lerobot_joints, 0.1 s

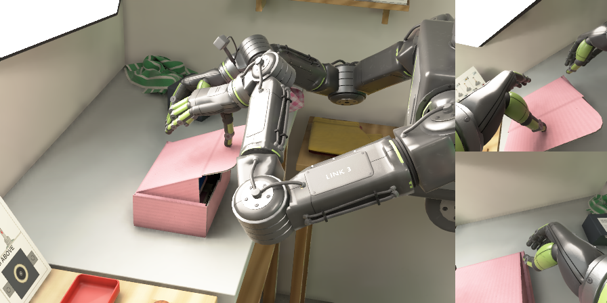R joints 41 35 -35 108 30 -74 88, 581 -149 130, 29 58 -76, 86 -51 -6, 20, tips 15 29 124, 21 64 125, 4 64 125, -13 65 122, -27 67 109. L joints 64 17 -63 114 23 -98 72, 504 -11 173, 23 -14 -96, -97 1 -23, 96, tips 15 12 122, 21 -106 124, 4 -106 125, -12 -107 121, -28 -104 102. Torso joints 380. Base. Camera 205 1264 856, 16 -86 -48, -98 -20 3
{"right_j1.pos": 41.3, "right_j2.pos": 35.4, "right_j3.pos": -35.3, "right_j4.pos": 108.2, "right_j5.pos": 30.3, "right_j6.pos": -74.4, "right_j7.pos": 88.1, "right_grip.pos": 21, "right_thumb_x.pos": 15.1, "right_thumb_y.pos": 29.0, "right_thumb_z.pos": 124.1, "right_index_x.pos": 21.0, "right_index_y.pos": 63.9, "right_index_z.pos": 125.1, "right_middle_x.pos": 3.9, "right_middle_y.pos": 63.8, "right_middle_z.pos": 125.1, "right_ring_x.pos": -12.6, "right_ring_y.pos": 64.7, "right_ring_z.pos": 121.5, "right_little_x.pos": -27.4, "right_little_y.pos": 67.0, "right_little_z.pos": 108.9, "left_j1.pos": 64.3, "left_j2.pos": 17.3, "left_j3.pos": -62.9, "left_j4.pos": 113.8, "left_j5.pos": 23.1, "left_j6.pos": -97.7, "left_j7.pos": 72.3, "left_grip.pos": 100, "left_thumb_x.pos": 14.8, "left_thumb_y.pos": 12.2, "left_thumb_z.pos": 122.3, "left_index_x.pos": 21.2, "left_index_y.pos": -105.5, "left_index_z.pos": 124.3, "left_middle_x.pos": 3.9, "left_middle_y.pos": -106.2, "left_middle_z.pos": 125.3, "left_ring_x.pos": -12.5, "left_ring_y.pos": -106.5, "left_ring_z.pos": 121.3, "left_little_x.pos": -27.9, "left_little_y.pos": -104.1, "left_little_z.pos": 102.4, "t1.pos": 380.4, "forward.pos": 0.0, "left.pos": 0.0, "turn_left.pos": 0.0}

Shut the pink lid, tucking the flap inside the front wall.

{"right_j1.pos": 52.4, "right_j2.pos": 27.7, "right_j3.pos": -40.5, "right_j4.pos": 89.8, "right_j5.pos": 40.4, "right_j6.pos": -73.0, "right_j7.pos": 72.0, "right_grip.pos": 21, "right_thumb_x.pos": 14.9, "right_thumb_y.pos": 28.9, "right_thumb_z.pos": 124.1, "right_index_x.pos": 21.1, "right_index_y.pos": 63.9, "right_index_z.pos": 125.1, "right_middle_x.pos": 3.9, "right_middle_y.pos": 63.4, "right_middle_z.pos": 124.7, "right_ring_x.pos": -12.6, "right_ring_y.pos": 65.3, "right_ring_z.pos": 121.1, "right_little_x.pos": -27.6, "right_little_y.pos": 66.7, "right_little_z.pos": 108.9, "left_j1.pos": 62.0, "left_j2.pos": 17.3, "left_j3.pos": -63.0, "left_j4.pos": 112.9, "left_j5.pos": 24.5, "left_j6.pos": -97.4, "left_j7.pos": 72.3, "left_grip.pos": 100, "left_thumb_x.pos": 15.8, "left_thumb_y.pos": 11.7, "left_thumb_z.pos": 122.3, "left_index_x.pos": 21.4, "left_index_y.pos": -105.6, "left_index_z.pos": 124.1, "left_middle_x.pos": 4.0, "left_middle_y.pos": -106.6, "left_middle_z.pos": 124.7, "left_ring_x.pos": -12.7, "left_ring_y.pos": -106.0, "left_ring_z.pos": 121.9, "left_little_x.pos": -27.8, "left_little_y.pos": -104.2, "left_little_z.pos": 102.5, "t1.pos": 380.3, "forward.pos": 0.1, "left.pos": 0.1, "turn_left.pos": 0.0}
